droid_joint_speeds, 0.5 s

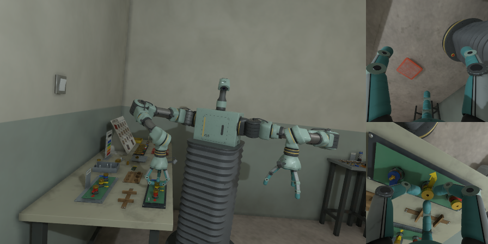R joints 100 31 -121 109 -111 75 -152, 461 -153 47, 0 0 -100, 90 44 0, 31, tips 0 -23 133, 20 12 132, -20 11 132. L joints 74 90 -70 131 -125 114 -82, 301 422 150, 0 0 -100, 7 -100 0, 142, tips 0 82 147, 71 -41 147, -71 -41 147. Torso joints 344. Base. Camera 1314 367 488, -89 -43 -11, -44 89 11

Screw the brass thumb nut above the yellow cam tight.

[-0.01, 0.00, 0.00, -0.01, 0.00, 0.00, -0.01, 0.86, 0.000, 0.013, 0.000, -0.011, -0.006, 0.000, 0.010, -0.005, 0.000, 0.00, 0.00, 0.00, 0.00, 0.00, 0.00, 0.00, 0.00, 0.000, 0.000, 0.000, 0.000, 0.000, 0.000, 0.000, 0.000, 0.000, 0.000, 0.000, 0.000, 0.000]
